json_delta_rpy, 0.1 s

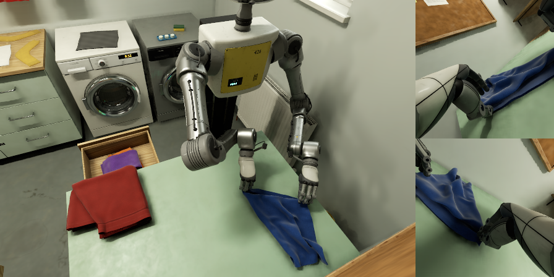R 469 -114 837, 18 -9 -98, 89 -41 20, 0, tips 18 48 133, 26 53 135, 4 53 136, -11 51 131. L 608 83 838, 47 -37 -80, -63 49 -60, 34, tips 14 -24 134, 25 -75 136, 7 -75 136, -11 -75 131. Base. Camera 849 -520 1748, -59 30 -75, 40 91 5

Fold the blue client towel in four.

{"left": {"position": {"x": -3.1, "y": -5.8, "z": 0.3}, "grip": 0.31}}
